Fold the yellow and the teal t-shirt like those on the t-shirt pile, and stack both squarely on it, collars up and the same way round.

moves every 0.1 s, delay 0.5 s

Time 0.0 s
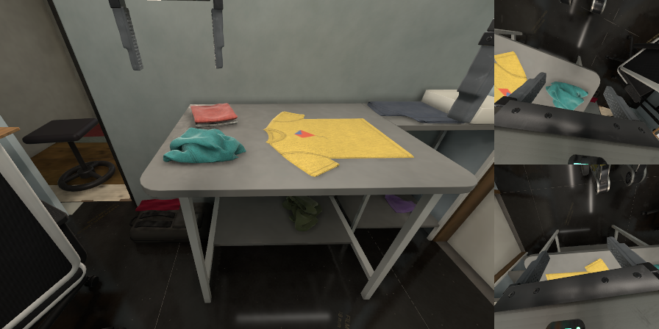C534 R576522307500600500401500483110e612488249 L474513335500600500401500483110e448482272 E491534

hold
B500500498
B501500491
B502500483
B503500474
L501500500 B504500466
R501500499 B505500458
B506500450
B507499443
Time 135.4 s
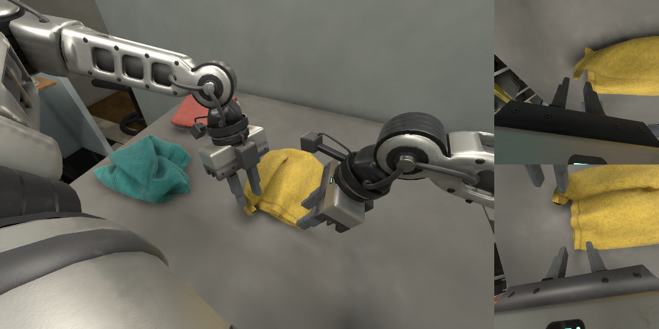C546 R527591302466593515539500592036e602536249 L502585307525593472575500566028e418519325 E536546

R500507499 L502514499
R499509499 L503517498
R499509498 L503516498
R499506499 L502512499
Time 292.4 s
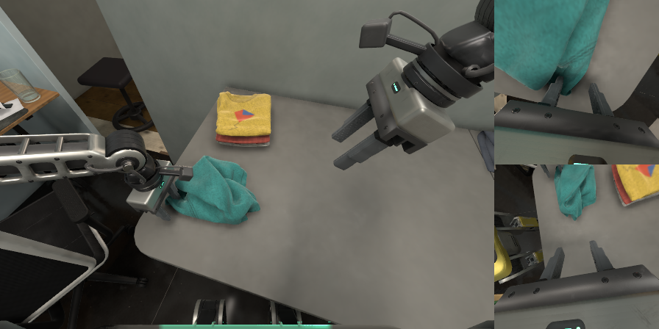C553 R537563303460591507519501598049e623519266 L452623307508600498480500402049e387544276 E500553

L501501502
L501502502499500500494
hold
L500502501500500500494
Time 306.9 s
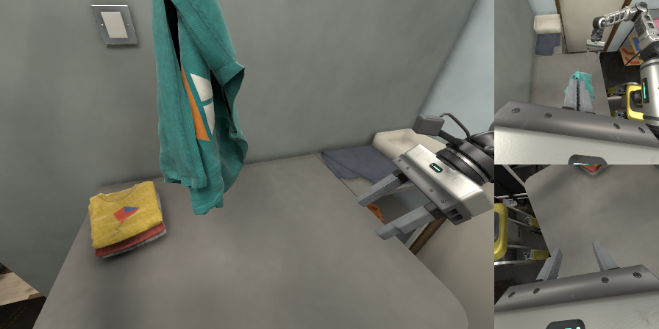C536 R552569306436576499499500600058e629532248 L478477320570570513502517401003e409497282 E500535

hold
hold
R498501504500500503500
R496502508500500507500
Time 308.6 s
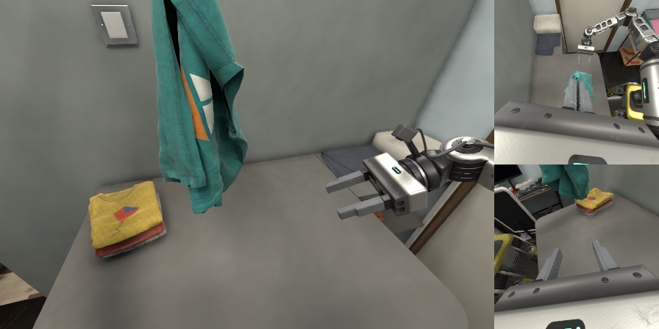C536 R540573321408539499499500600056e624540260 L478477320570570513502517401003e409497282 E500535

R474504510500500515500
R470505509500500515500
R467505509500500515500
R467504507500501513500
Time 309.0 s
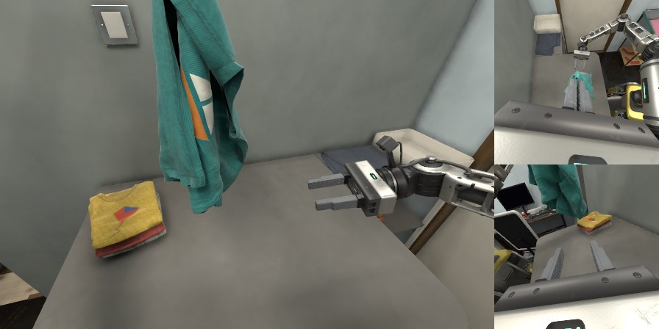C536 R532575327401514499499500600050e619549268 L478477320570570513502517401003e409497282 E500535

R470502505500501511500
R477502504500500508500
R483502503500500506500
R491501501
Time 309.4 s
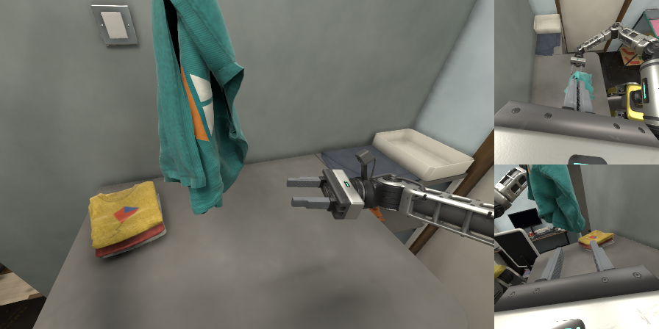C536 R520577331400491498498500600050e609561275 L478477320570570513502517401003e409497282 E500535

hold
R500499500500500500500
hold
R500500500
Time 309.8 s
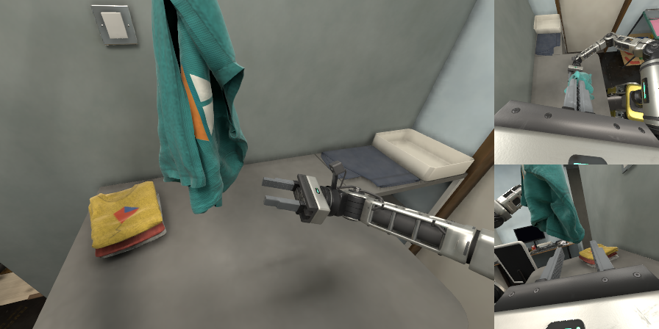C536 R508578334403476499499500600050e600569279 L478477320570570513502517401003e409497282 E500535

R499500500
R495499500e499497503
R491497500500500500497
R487496499
R484495499
R482494500
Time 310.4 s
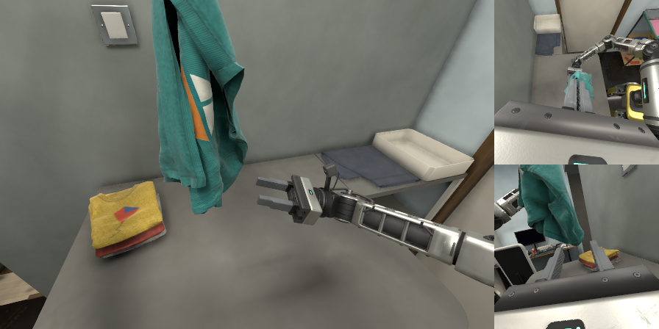C536 R506578334403474499499500600050e600570279 L478477320570570513502517401003e409497282 E500535

R481494500500500500496
R481494500
R482494500
R484495500
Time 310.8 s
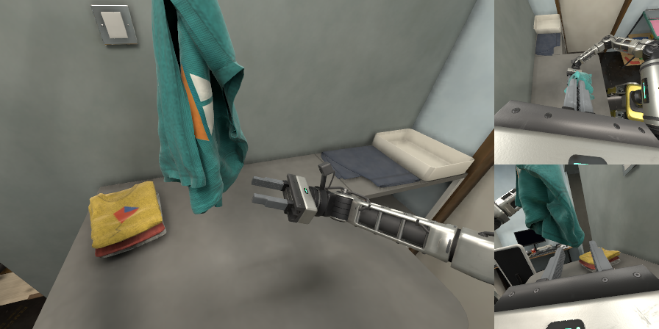C536 R502576333403474499499500600047e598569281 L478477320570570513502517401003e409497282 E500535

R486496500500500500497
R489497500
R492498500
hold
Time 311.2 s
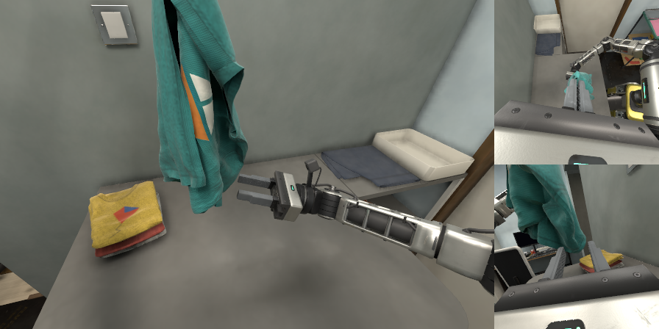C536 R493574333403474499499500600043e594570283 L478477320570570513502517401003e409497282 E500535

hold
hold
hold
hold
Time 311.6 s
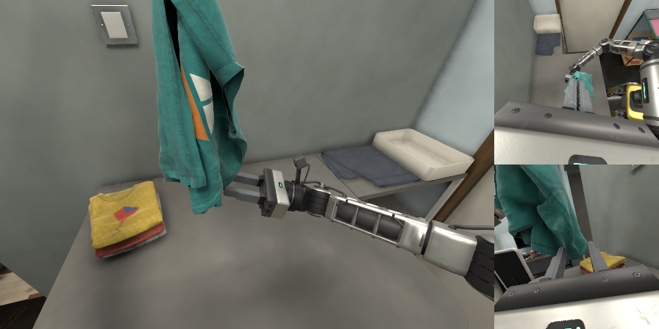C536 R488572333403474499499500600040e591570285 L478477320570570513502517401003e409497282 E500535

hold
hold
hold
hold
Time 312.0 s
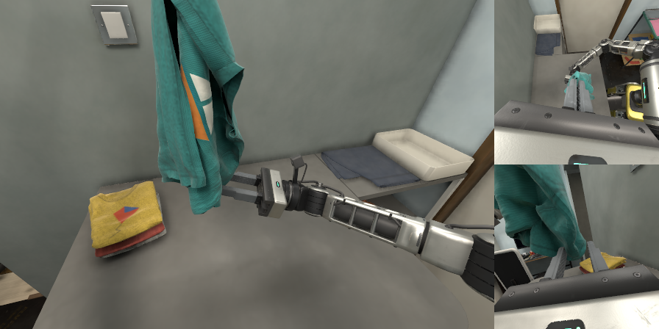C536 R487572333403474499499500600040e591570285 L478477320570570513502517401003e409497282 E500535

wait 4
R499496499
R498493498
R498492498
R498493498
hold
hold
